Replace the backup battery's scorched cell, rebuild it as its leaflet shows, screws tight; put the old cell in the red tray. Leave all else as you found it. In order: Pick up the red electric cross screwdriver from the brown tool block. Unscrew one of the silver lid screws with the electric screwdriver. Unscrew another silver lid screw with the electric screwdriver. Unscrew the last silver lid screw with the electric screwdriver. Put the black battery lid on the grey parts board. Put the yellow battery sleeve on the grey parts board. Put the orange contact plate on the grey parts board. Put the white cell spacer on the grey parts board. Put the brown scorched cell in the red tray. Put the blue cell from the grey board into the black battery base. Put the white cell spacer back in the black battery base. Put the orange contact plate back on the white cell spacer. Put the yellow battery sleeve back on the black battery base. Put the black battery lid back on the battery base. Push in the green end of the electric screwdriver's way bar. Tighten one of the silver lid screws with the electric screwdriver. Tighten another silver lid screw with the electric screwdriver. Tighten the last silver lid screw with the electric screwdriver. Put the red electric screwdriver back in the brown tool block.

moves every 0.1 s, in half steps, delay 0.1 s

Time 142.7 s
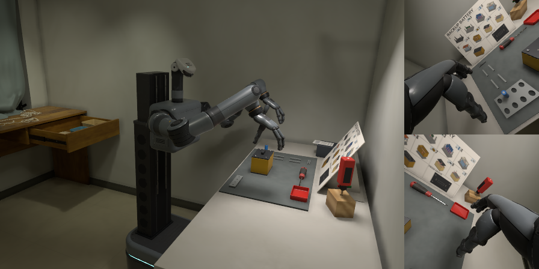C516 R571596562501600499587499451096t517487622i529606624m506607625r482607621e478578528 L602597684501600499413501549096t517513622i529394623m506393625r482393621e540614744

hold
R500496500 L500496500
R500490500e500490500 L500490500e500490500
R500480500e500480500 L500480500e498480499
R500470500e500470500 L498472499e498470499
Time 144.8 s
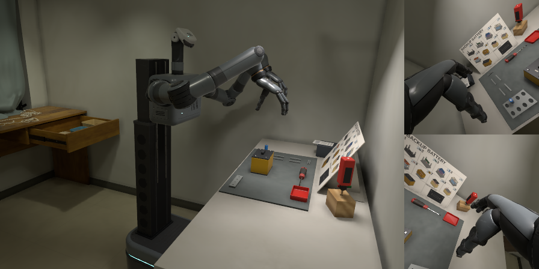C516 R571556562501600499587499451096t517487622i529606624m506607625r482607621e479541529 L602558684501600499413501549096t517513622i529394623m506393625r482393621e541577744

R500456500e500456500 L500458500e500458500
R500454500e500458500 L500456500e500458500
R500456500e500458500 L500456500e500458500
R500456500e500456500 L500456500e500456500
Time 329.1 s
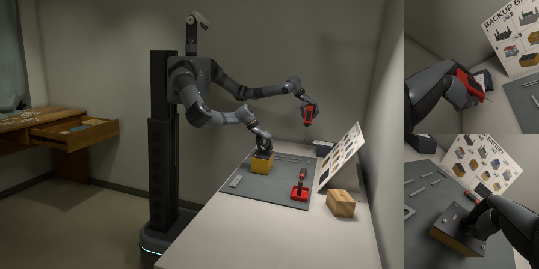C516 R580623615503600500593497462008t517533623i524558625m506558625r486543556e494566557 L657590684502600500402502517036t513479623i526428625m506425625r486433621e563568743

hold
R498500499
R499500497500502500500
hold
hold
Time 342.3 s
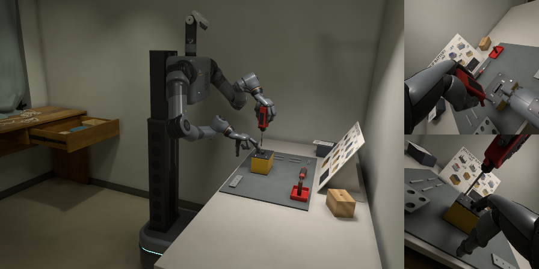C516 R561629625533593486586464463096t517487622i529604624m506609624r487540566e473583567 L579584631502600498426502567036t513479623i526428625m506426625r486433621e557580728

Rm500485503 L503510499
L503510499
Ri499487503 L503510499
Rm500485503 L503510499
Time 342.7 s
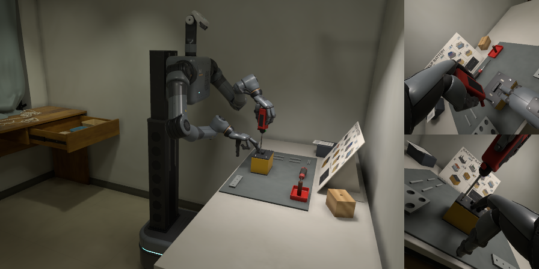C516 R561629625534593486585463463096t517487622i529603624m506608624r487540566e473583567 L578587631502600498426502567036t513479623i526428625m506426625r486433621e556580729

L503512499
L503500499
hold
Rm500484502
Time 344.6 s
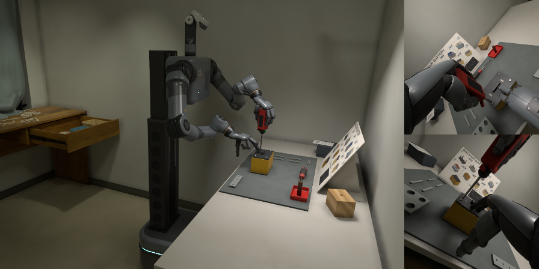C516 R561629625534593486586463463096t517487622i529602624m506608624r487540566e473583567 L578588631502600498426503567036t512479623i526428625m506426625r486433621e555581730

hold
hold
hold
hold
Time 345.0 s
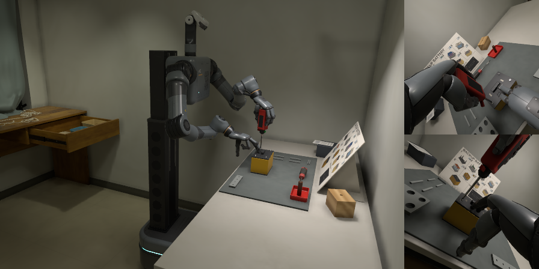C516 R561629625534593486586463463096t517487622i529602624m506608625r487540566e473583567 L578588631502600498426503567036t512479623i526429625m506426625r486433621e555581730

hold
hold
hold
Rm500482502 L504520500
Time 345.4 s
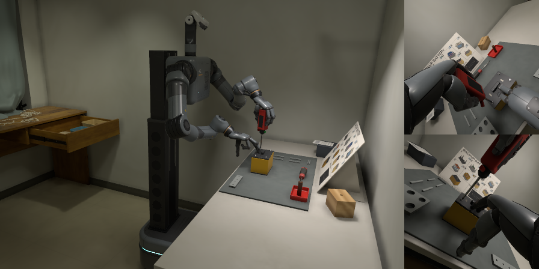C516 R561629625534593486586463463096t517487622i529602624m506608625r487540566e473583567 L578588631502600498426503567036t512479623i526428625m506426625r486433621e555581730

hold
hold
hold
hold
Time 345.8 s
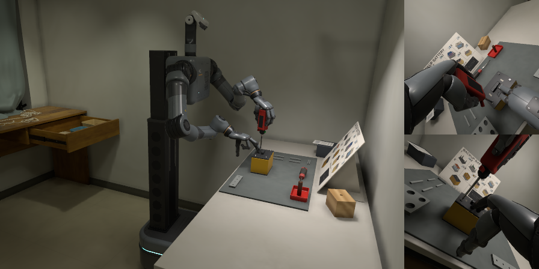C516 R561629625534593486586463463096t517487622i529602624m506607625r487540566e473583567 L578588631502600498426503567036t512479623i526429625m506426625r486433621e555581730

hold
hold
hold
L504518500t502466489m500509497
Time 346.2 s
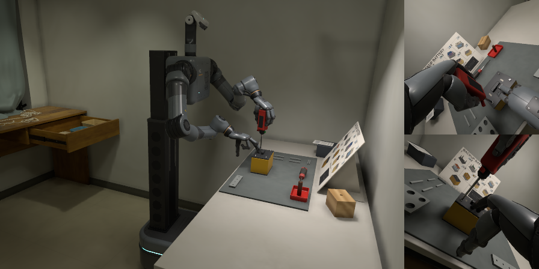C516 R561629625534593486586463463096t517487622i529602625m506607625r487540566e473583567 L578589631502600498426503567036t516480623i526428625m506428624r486433621e555581730

Lt496466489m500506498
L503520497
Lt493466489
L503520497
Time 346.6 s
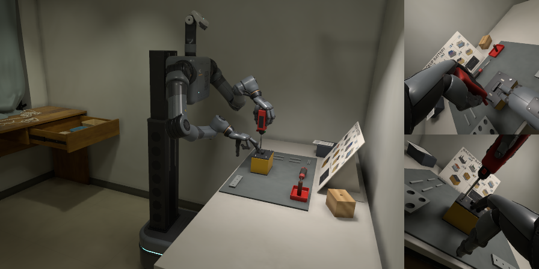C516 R561629625534593486586464463096t517487622i529602625m506607625r487540566e473583567 L578589631502600498425503566036t521481623i526428625m506430624r486433621e555581730

hold
Lt493466489
hold
hold
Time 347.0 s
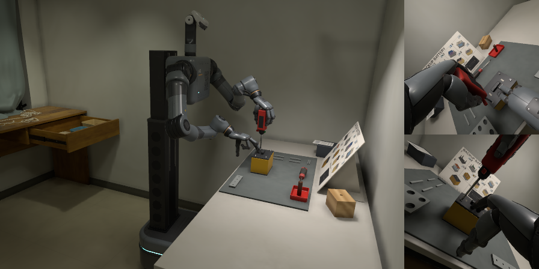C516 R561629625534593486586464463096t517487622i529602625m506607625r487540566e473583567 L578589631502600498424503565036t520481623i526428625m506429624r486433621e555581730

Lt492466488i499520494
hold
hold
Lt492466489
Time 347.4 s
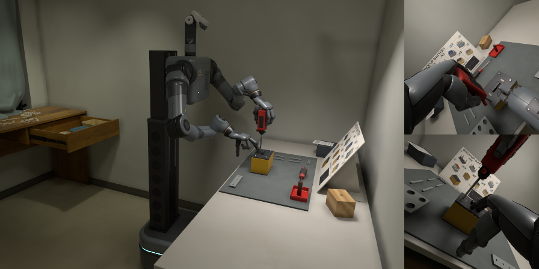C516 R561629625534593486586464463096t517487622i529602625m506607625r487540566e473583567 L578589631502600498424503565036t518480623i526427625m506429624r486433621e555581730

Rm500481501
Lt491466489i499520495m501507499
Rm500481502 L505518498502500501500
L505516498502484501500
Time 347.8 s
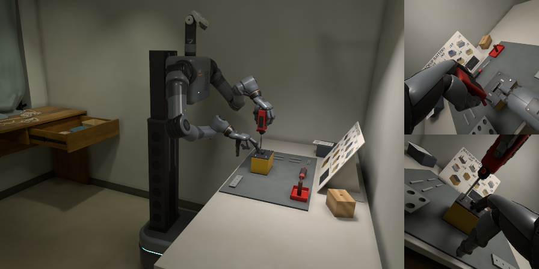C516 R561629625534593486586464463096t517487622i529602625m506607624r487540566e473583567 L578589631502600498424503565036t517480623i526428625m506429624r486433621e555581729

Ri499489502m500482502 L507514498502472501500t492467489i499520495m501508498
L507512498502468501500i499519495m501509498r500505499
L507508498502472501500
Ri499488503 L506500500504480501500t499468490i499518495m501511497
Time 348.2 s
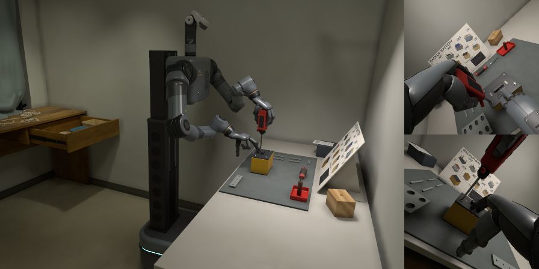C516 R561629625534593486586464463096t517487622i529602625m506607624r487540566e473583567 L578589631502600497414503551036t511480622i526428625m506427625r486432621e554583724

Ri499488503 L504492501504490501500t502469490i499518495m501513496
L502484501
Ri499490502m500483503 L503478499501508498500
R492528499 L503472499501522498500t505469491i499518495m501514496r500504499
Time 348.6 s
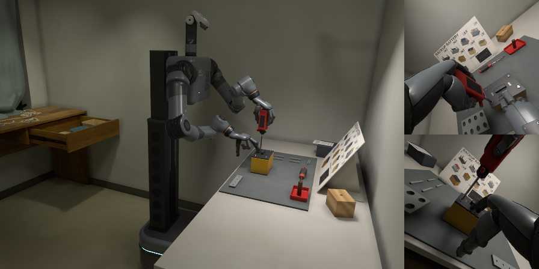C516 R562629625534593486586463463096t517487622i529601625m506606624r487540566e473583567 L579588631502600499408502538035t507479622i526429625m506425625r486433621e553584721

Rm500484502 L513484494502532501500
Rm500484502 L538494485501532503500t510469492i499515496m501514496r500505498
L556502477501530503500
R494526500 L562504473500530500500t510468491i499516495
